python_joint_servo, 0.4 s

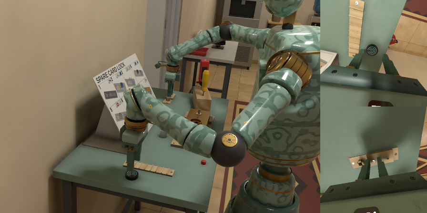R joints 102 48 -121 82 118 -74 51, 533 -352 31, 1 -1 -100, 1 -100 1, 21. L joints 41 52 -27 96 107 -131 -110, 475 395 60, 1 0 -100, -1 100 0, 55. Torso joints 325. Base. Camera 208 1251 613, 21 -90 -37, -96 -26 8
right.servo_j([1.779, 0.841, -2.117, 1.424, 2.052, -1.289, 0.897])
right.gripper.move(0.021)
left.servo_j([0.723, 0.904, -0.475, 1.676, 1.874, -2.291, -1.913])
left.gripper.move(0.055)
torso.move(0.325)
base.move(0.000, 0.000, 0.000)

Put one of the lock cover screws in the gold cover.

right.servo_j([1.771, 0.839, -2.116, 1.421, 2.045, -1.281, 0.895])
right.gripper.move(0.006)
